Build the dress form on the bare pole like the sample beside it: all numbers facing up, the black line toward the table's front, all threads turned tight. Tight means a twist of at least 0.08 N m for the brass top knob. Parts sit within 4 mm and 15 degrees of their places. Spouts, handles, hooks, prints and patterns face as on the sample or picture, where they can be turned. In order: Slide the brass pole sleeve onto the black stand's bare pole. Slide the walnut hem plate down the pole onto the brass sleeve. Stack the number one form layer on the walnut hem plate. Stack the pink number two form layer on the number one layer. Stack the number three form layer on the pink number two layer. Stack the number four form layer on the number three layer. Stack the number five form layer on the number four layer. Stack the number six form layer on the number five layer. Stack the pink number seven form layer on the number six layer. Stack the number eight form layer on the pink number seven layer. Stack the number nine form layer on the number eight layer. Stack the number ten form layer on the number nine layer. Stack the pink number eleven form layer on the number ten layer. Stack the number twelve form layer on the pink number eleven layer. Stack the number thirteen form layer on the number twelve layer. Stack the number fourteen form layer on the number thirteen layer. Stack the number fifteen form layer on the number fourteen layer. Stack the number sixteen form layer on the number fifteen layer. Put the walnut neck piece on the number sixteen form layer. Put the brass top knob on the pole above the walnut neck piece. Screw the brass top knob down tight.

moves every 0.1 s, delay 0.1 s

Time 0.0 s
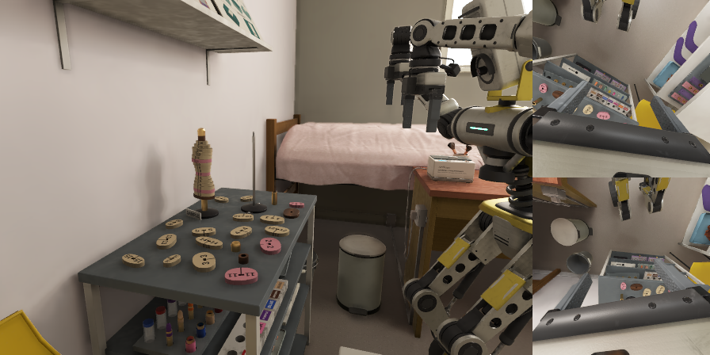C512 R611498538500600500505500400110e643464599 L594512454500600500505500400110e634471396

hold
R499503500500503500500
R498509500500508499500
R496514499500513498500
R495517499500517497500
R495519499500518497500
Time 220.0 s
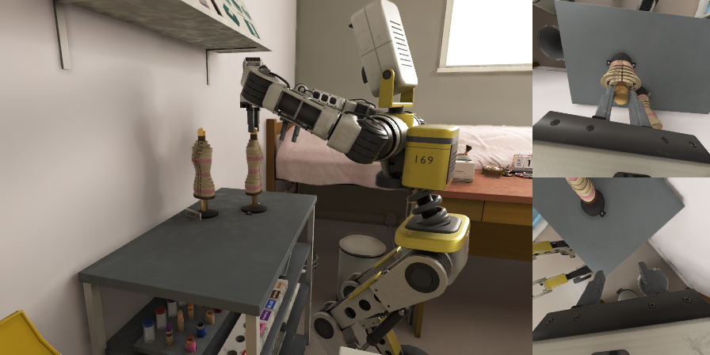C512 R522537600476594476430500572060e604507613 L488522540501600500451500413026e496487472

L499500500500550500500
L499500500500532500500
hold
hold
hold
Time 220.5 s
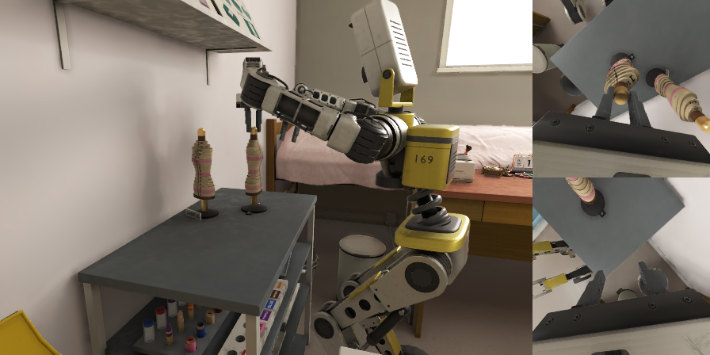C512 R522537600476594476430500572060e604507613 L488522540500600500411500454026e495489472

L499500500500500500514
hold
hold
hold
L501500500500487500500
L501500500500466500500
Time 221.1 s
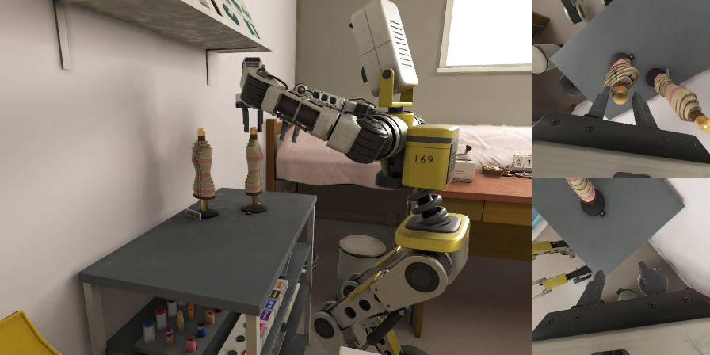C512 R521537600476594476430500572060e604507613 L488522540500600500411500455040e495489472

L500500500500452501500
L500500500500447501500
L500500500500446500500
L500500500500446500500e504492498
L500500500500446500500
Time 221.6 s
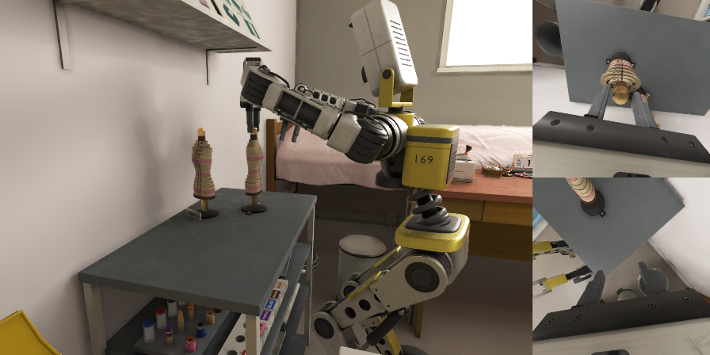C512 R522537600476594476430500572060e604507613 L488522540500600500473500404040e496487471

L500500500500446500500
L500500500500447500500
L500500500500447500500
L500500500500446500500e505490498
L500500500500446500500
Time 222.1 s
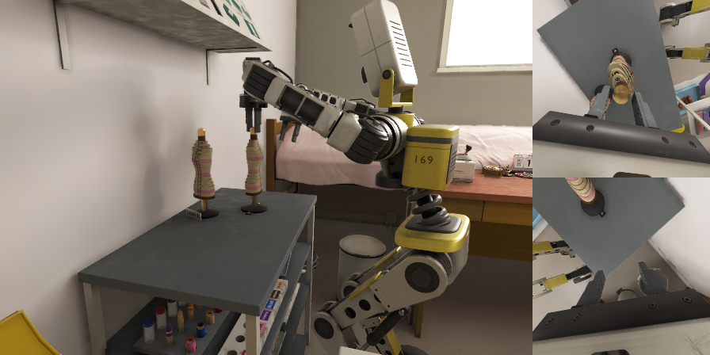C512 R522537600476594476430500572060e604507613 L488522540500600500566500425040e498483471

L500499500500446501500
L500500500500446500500
L500500500500446500500
L500500500500447500500
L501500501500447500500e508489500
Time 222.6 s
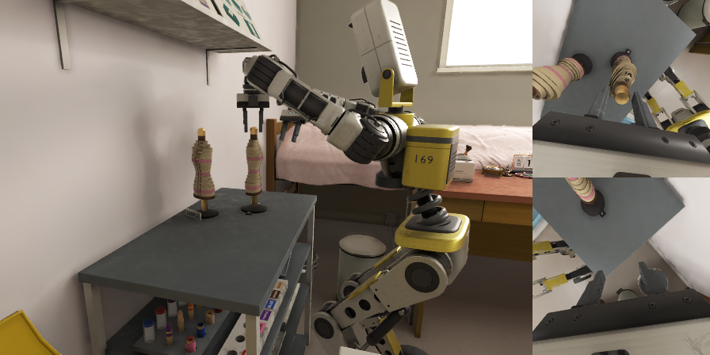C512 R521537600476594476430500572060e604507613 L488522540500600500599500516040e500479470

L500500500500446500500
L500499500500446500500
L500500500499446500500
L500500500499446500500
L500500500500447500500
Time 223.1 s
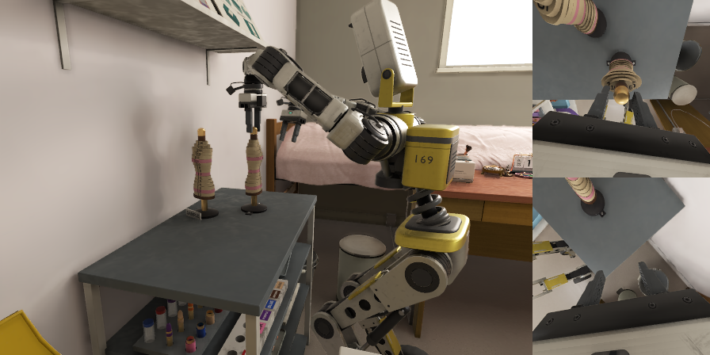C512 R521537600476594476430500572060e604507613 L488522540500600500540500591040e504474470

L500500500500447501500e510489501
L500500500500446500500
L500500500500446500500e506494501
L499500500500446500500e502498501
L500500500500446500500e499501501
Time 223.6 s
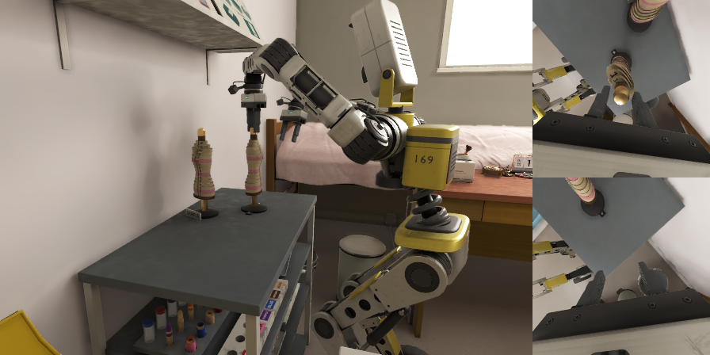C512 R522537600476594476430500572060e604507613 L488522540500600500445500583040e508469471

L500500500500446500500
L500500499499458500500
L500500500500480500500
L500500500500495500500
hold
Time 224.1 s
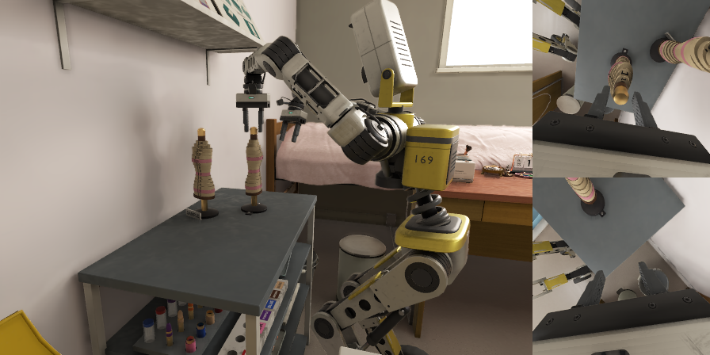C512 R522537600476594476430500572060e604507613 L488522540500600500402500520040e509468471

L500500500500500500481
hold
hold
hold
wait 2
L500500500500521500500
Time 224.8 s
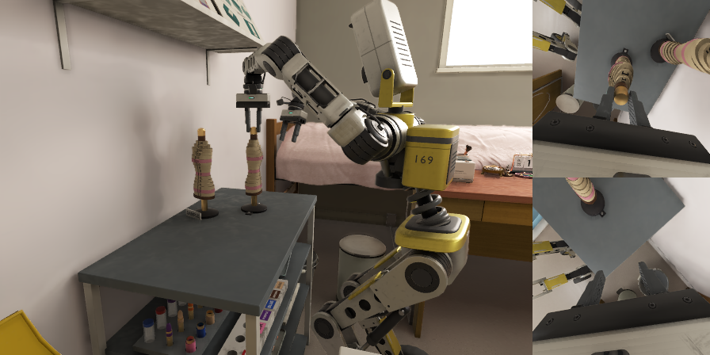C512 R522537600476594476430500572060e604507613 L488522540500600500402500520025e509468471

L500500500500542500500
L500500500500550500500
L500500500500550500500
L500500500500550500500
L500500500500550500500
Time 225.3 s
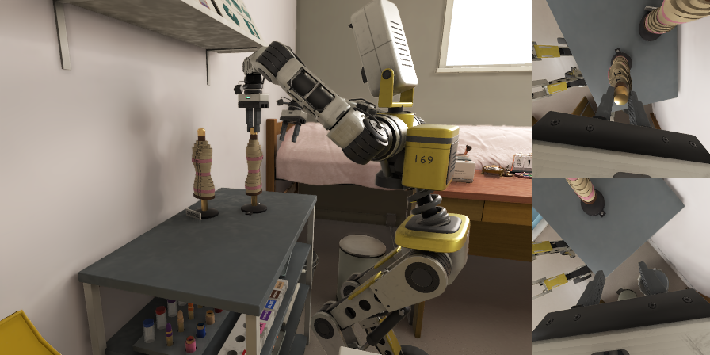C512 R521537600476594476430500572060e604507613 L488522540500600500436500577025e506472471

L500500500500550500500
L500500500500551499500
L500500500500551499500e495506499
L500500500500547500500
L500500499500529500500
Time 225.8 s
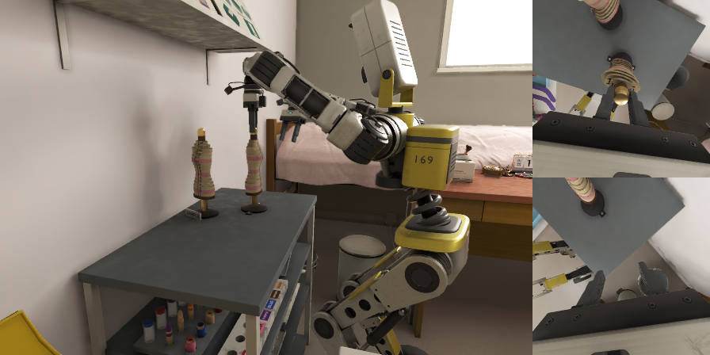C512 R521537600476594476430500572060e604507613 L488522540500600500533500594025e501477470

hold
L500500499500502500500
hold
hold
L500500499500520500500
